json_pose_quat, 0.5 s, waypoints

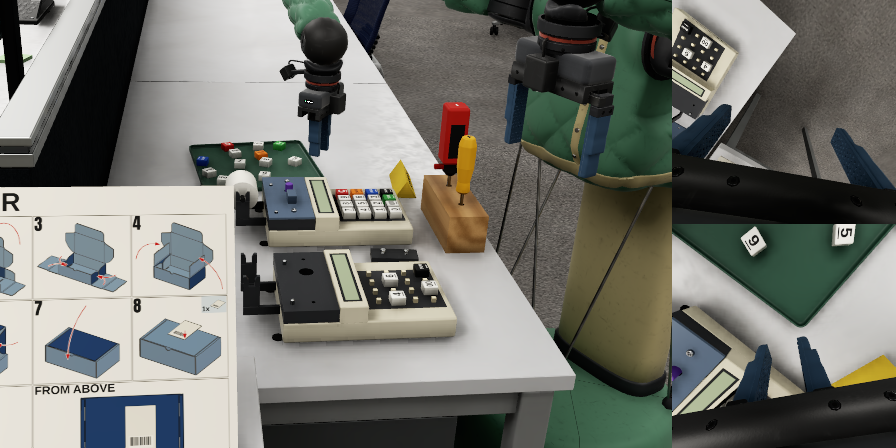R 578 -238 94, 0 0 -100, -84 -54 0, 30. L 715 466 354, 0 0 -100, 0 100 0, 110. Base. Camera 1479 1145 711, -51 -74 -43, -84 55 5
{"right": {"position": [0.578, -0.238, 0.094], "rotation": [0.002, -0.878, 0.478, -0.001], "gripper": 0.030}, "left": {"position": [0.715, 0.466, 0.354], "rotation": [0.001, 0.000, -1.000, 0.000], "gripper": 0.110}, "base": [0.000, 0.000, 0.000]}

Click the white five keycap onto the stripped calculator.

{"right": {"position": [0.555, -0.354, 0.073], "rotation": [-0.001, -0.843, 0.539, 0.000]}, "left": {"rotation": [0.000, 0.000, -1.000, -0.001]}}
